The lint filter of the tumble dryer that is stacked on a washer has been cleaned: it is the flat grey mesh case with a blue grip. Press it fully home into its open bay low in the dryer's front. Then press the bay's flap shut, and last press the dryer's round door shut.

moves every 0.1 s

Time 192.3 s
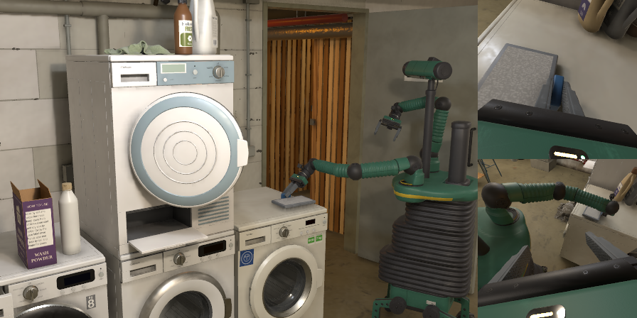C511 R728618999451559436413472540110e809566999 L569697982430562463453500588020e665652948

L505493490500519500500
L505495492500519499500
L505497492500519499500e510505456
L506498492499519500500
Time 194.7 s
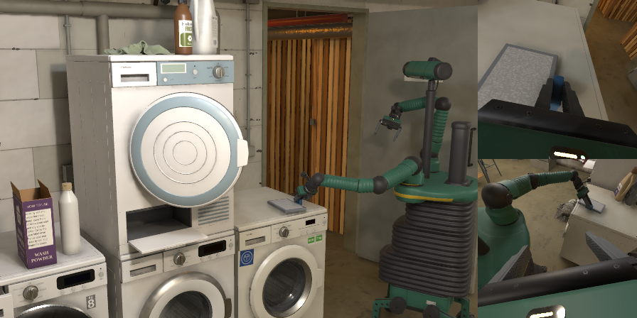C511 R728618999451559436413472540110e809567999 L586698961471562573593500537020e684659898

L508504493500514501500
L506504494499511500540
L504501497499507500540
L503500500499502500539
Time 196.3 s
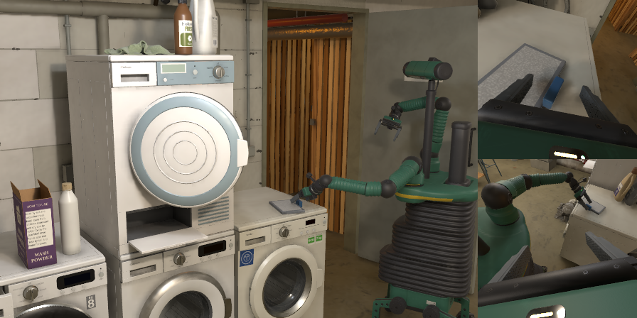C511 R728618999451559436413472540110e809567999 L588696958455556569584501554095e692662890

L501491499504483503500e521502484
L501493499503483503500e519498486
L501494499503482503500
L501495499503482503500
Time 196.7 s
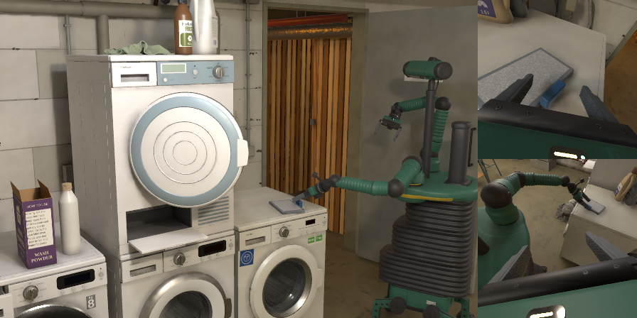C511 R728618999451559436413472540110e808566999 L587694958436551557566501575095e700660883

L502496499503483503500
L503497500503483503500
L502498501503483504500
L501498499502482505500
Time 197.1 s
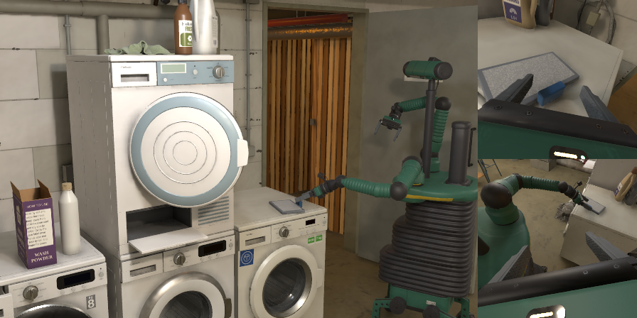C511 R728618999451559436413472540110e808566999 L588693958421545541546500589095e704663882

L500499498502482505500
L500499498501481504500
L501501499501481504500
L501502499501481505500
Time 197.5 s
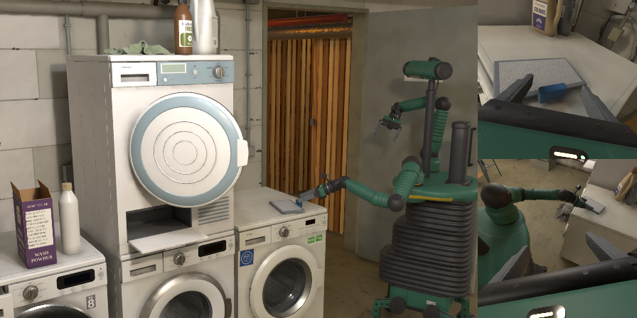C511 R728618999451559436413472540110e809566999 L588694957410539519521500598095e705681890

L502504499500482505500
L502505499500482504500
L502506499500481504500
L503507500499481504500e491523533
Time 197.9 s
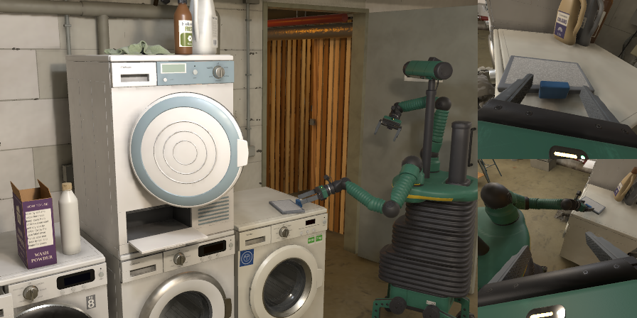C511 R728618999451559436413472540110e809566999 L589695957406534498498500600095e702692902

L504507500499482504500
L503506500499485504500
L502504500499491502500
L502501500499496500500
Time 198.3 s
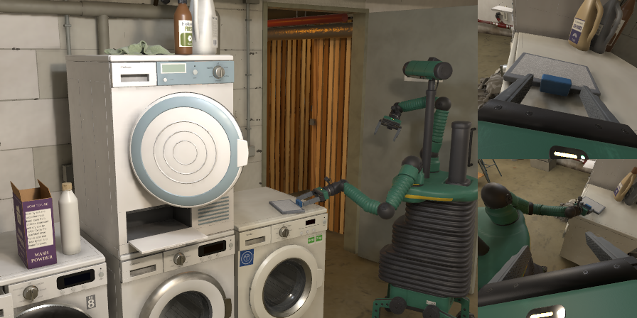C511 R728618999451559436413472540110e809567999 L589698957407529479478499597095e699698912

hold
hold
L497501498500499500487
L492503497
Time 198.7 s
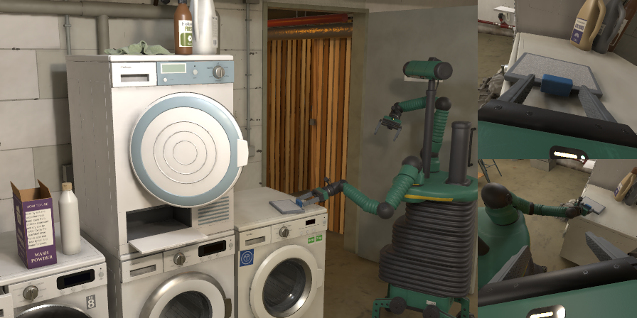C511 R728618999451559436413472540110e809567999 L589699957407530477476500597089e698698913

L490504497499498501500
L492503497
L496501498500499500500
hold
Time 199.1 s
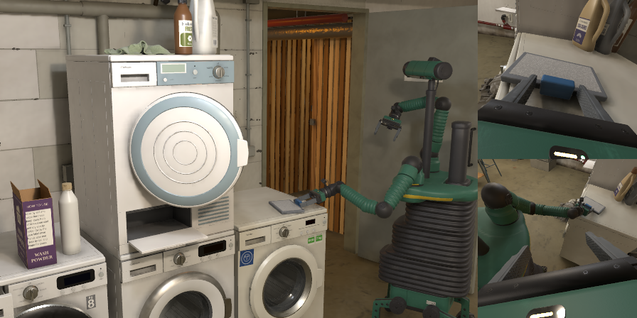C511 R728618999451559436413472540110e809567999 L585701955408529475474500596082e697697914

hold
L501499500500500500460
L501499500500500500460
L501498500500500500460
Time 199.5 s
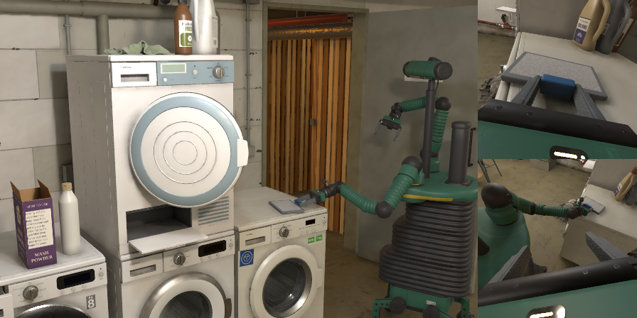C511 R728618999451559436413472540110e809567999 L585701955408529475474500596060e697697914

L501498501500500500460
L501498501500500500490
L502498500500500501490
L502498500500500501490
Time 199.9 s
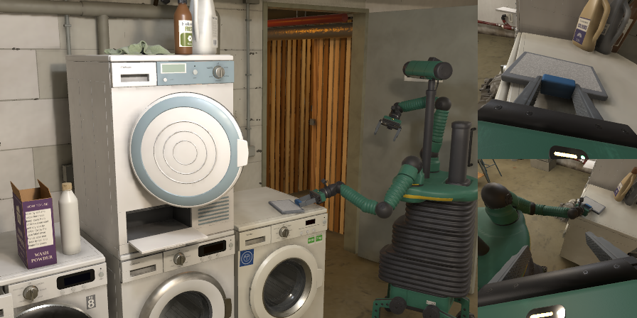C511 R728618999451559436413472540110e809567999 L585701955408529474473500596059e697697914

L501498500500500500500
hold
hold
hold
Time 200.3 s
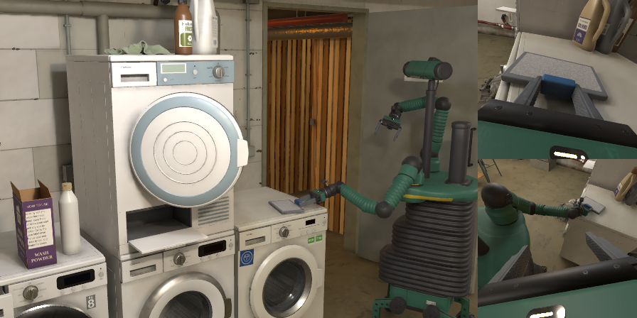C511 R728618999451559436413472540110e809567999 L585701955408529475473500596059e697697914

hold
L501481501
L501463500500501500500
L502451497500504500500
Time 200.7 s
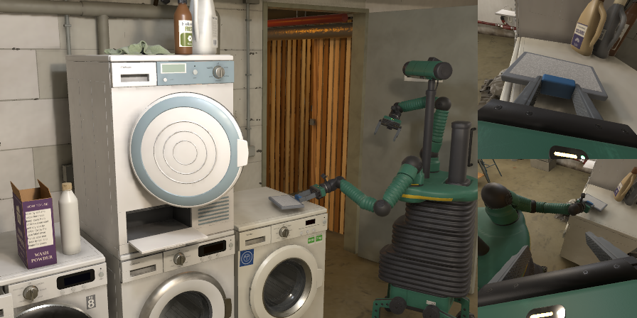C511 R728618999451559436413472540110e809567999 L585692955408530476475501597059e694694913

L503446494500507501500
L503451490500512502500e505485475
L504459487500517502500e517488468
L509468487500519502500
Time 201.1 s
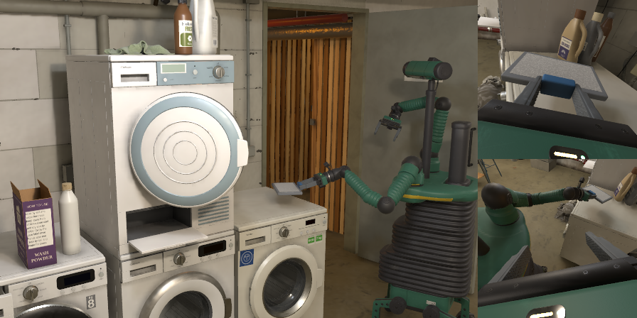C511 R728618999451559436413472540110e809567999 L586673951404529495495500600059e696687902

L516476488500519502500
L524486491500519502500
L530493494500518501500
L532500497501516501500
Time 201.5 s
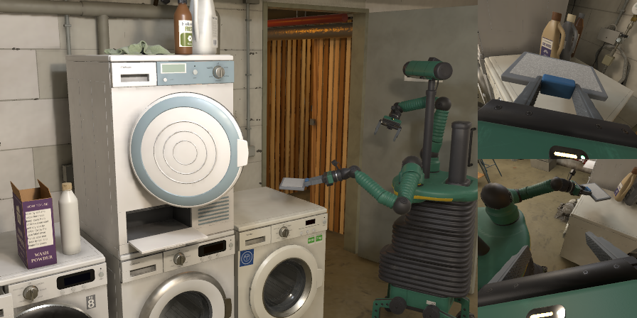C511 R728618999451559436413472540110e809567999 L595668948406527519520500598059e711684888

L530503498501513501500
L519502499500508501500
L507500500500503500500
hold
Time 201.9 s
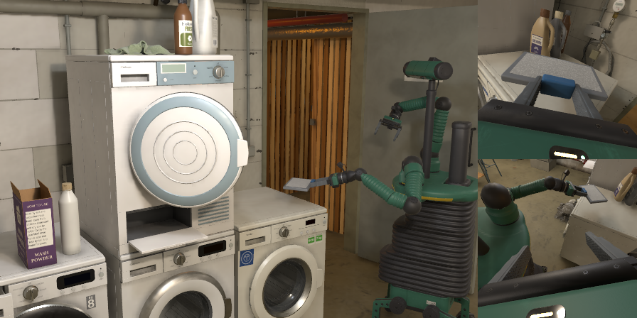C511 R728618999451559436413472540110e808567999 L603669947409526531532500595059e722682882

hold
hold
hold
hold
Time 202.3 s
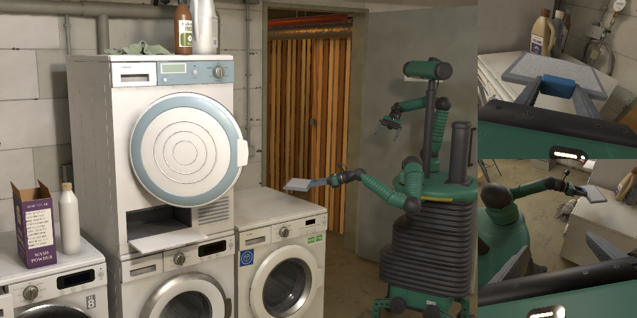C511 R728618999451559436413472540110e809567999 L603669947409526531532500595059e722682882

B499503499
B498506498
B496509498
B495512497
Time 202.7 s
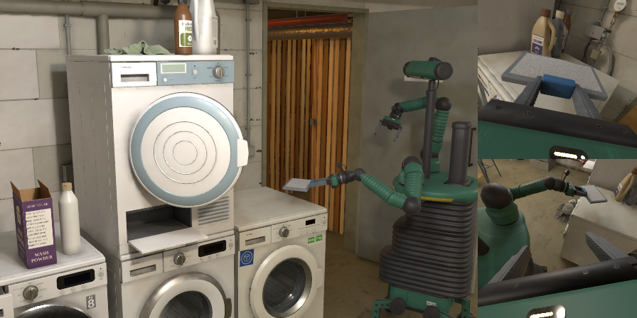C511 R728618999451559436413472541110e808567999 L602669945409526531532500595059e721682880

B494516496
B493519495
B492521494
B491524493
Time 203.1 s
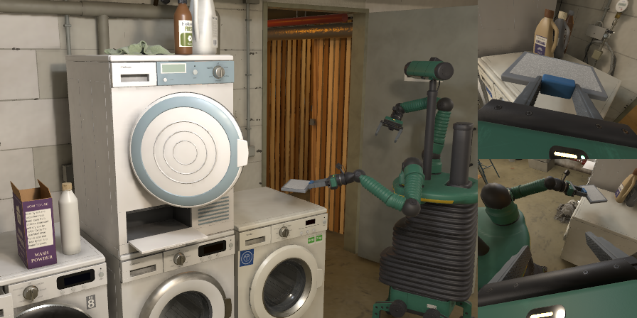C511 R727618999450559437414472542110e807567999 L600669940409526533534500594059e718682872

B490527493
B489530492
B488533491
B487536491
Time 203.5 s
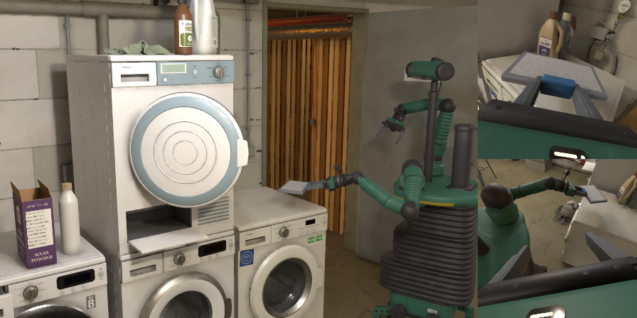C511 R725618999448559438415472544110e804567995 L595669929410526535536500593059e712682860

B486538490
B484541489
B483544488
L501498499501500501500 B483546488
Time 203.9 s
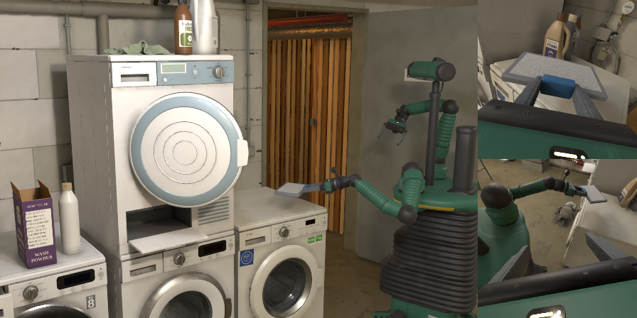C511 R722618996446559440417472547110e801567975 L589669916411526538540500592059e703682844

B483548488
B482550487
B481552486
B480555485
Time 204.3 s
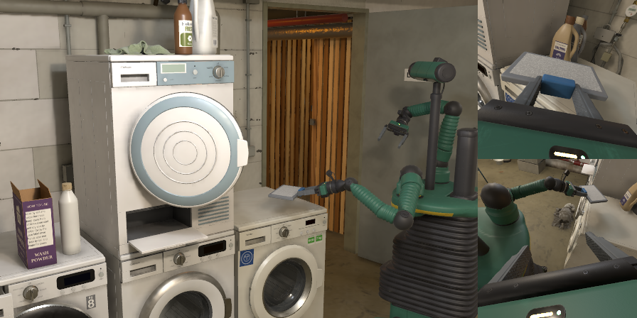C511 R716618975444559442419472551110e795567951 L581669901413525542543500590059e693682824

B479557485
B478558485
B478560484
B478561483
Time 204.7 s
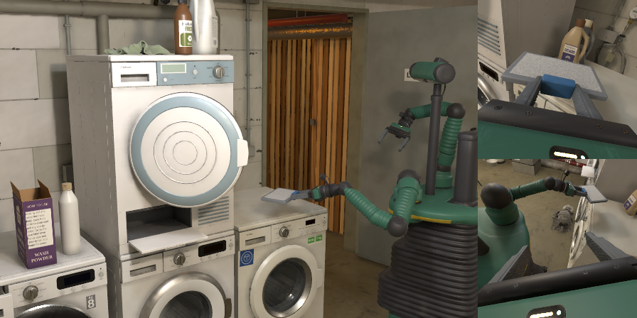C511 R710618951441559445421472555110e787567923 L570669883415525546548500588059e679682801

B477563483
B476564483
B476565483
B476566483
